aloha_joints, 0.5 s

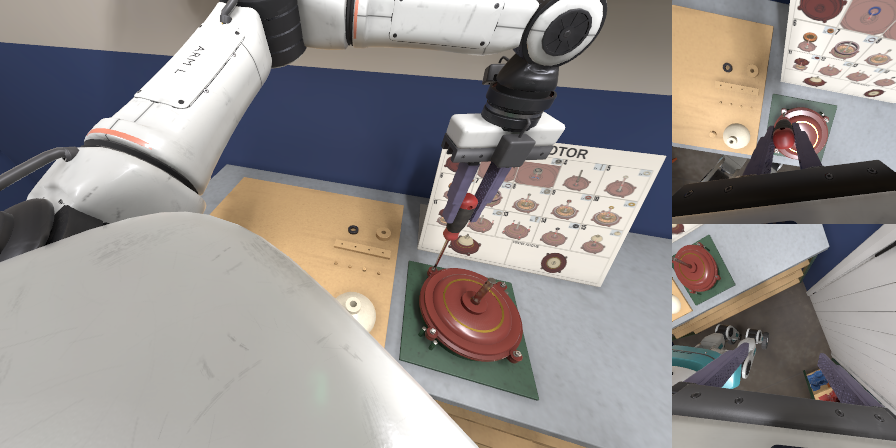R joints 18 132 14 105 -40 107 -159, 272 -379 430, 0 0 -100, 0 -100 0, 128. L joints 115 32 -107 89 111 -87 106, 496 157 228, 0 0 -100, 79 -61 1, 31. Torso joints 357. Base. Head 49 46. Camera 123 61 528, 45 53 -72, 76 -65 0
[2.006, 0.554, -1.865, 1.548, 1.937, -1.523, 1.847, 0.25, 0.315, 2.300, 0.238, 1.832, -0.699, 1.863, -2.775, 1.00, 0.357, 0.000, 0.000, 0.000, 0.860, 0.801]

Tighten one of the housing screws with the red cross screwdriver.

[1.959, 0.563, -1.816, 1.551, 1.898, -1.546, 1.176, 0.00, 0.314, 2.301, 0.239, 1.830, -0.698, 1.864, -2.776, 1.00, 0.356, 0.000, 0.000, 0.000, 0.858, 0.801]
